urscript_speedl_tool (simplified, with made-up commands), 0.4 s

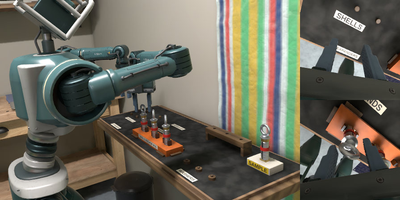R -57 351 1201, 0 100 0, 98 0 -22, 45. L -144 340 1427, 1 100 0, 68 0 -73, 42. Base. Camera 484, -2 25 97, 100 8 0

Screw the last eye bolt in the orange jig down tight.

right: speedl(in_tool([0.000, 0.000, 0.000, 0.00, 0.00, -0.67]), a=5)
right: rq_move(151)
left: speedl(in_tool([0.000, 0.000, 0.000, 0.00, 0.00, 0.00]), a=5)
left: rq_move(157)
set_base([0.000, 0.000, 0.000])
